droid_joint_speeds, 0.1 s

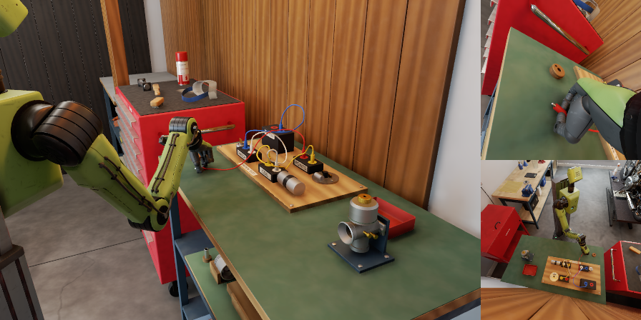R joints 29 3 104 -95 -12, 593 -187 -5, 3 -16 -99, 99 14 1, 0, tips 18 37 104, 18 59 106, 6 43 67, -10 40 60. Torso joints 608. Base. Camera -456 -738 518, 86 34 -38, 35 -93 -3

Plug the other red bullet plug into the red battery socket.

[0.00, 0.00, 0.00, 0.00, 0.00, 1.00, 0.008, 0.012, -0.001, 0.009, -0.013, -0.005, 0.000, 0.000, 0.000, 0.000, 0.000, 0.000, 0.000, 0.000, 0.000, 0.00]
